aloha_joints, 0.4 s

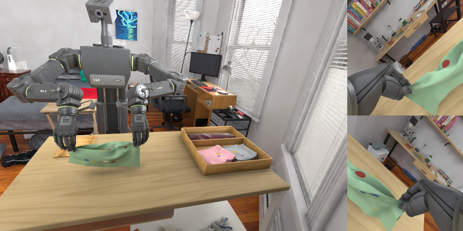R joints 64 27 -67 90 36 -78 57, 616 -91 128, 0 0 -100, 100 0 0, 0, tips 16 35 103, 19 47 107, 7 44 105, -11 39 102, -23 40 92. L joints 74 36 -81 92 45 -69 60, 618 136 132, 0 1 -100, -100 0 0, 0, tips 14 -35 104, 18 -45 106, 3 -42 105, -11 -39 103, -23 -40 92. Torso joints 727. Base. Camera 1226 99 499, -89 26 -37, 25 96 8
[1.294, 0.636, -1.421, 1.605, 0.788, -1.210, 1.055, 0.00, 0.014, -0.035, 0.104, 0.018, -0.045, 0.106, 0.003, -0.042, 0.105, -0.011, -0.039, 0.103, -0.023, -0.040, 0.092, 1.116, 0.472, -1.174, 1.562, 0.623, -1.365, 0.987, 0.00, 0.016, 0.035, 0.103, 0.019, 0.047, 0.107, 0.007, 0.044, 0.105, -0.011, 0.039, 0.102, -0.023, 0.040, 0.092, 0.727, 0.000, 0.000, 0.000]

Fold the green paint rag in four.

[1.294, 0.635, -1.421, 1.605, 0.788, -1.211, 1.056, 0.00, 0.019, -0.073, 0.079, 0.015, -0.019, 0.092, 0.004, -0.031, 0.099, -0.011, -0.038, 0.103, -0.023, -0.041, 0.092, 1.115, 0.474, -1.174, 1.563, 0.623, -1.365, 0.987, 0.00, 0.019, 0.070, 0.080, 0.015, 0.020, 0.093, 0.004, 0.033, 0.099, -0.011, 0.039, 0.102, -0.023, 0.040, 0.092, 0.727, 0.000, 0.110, 0.001]
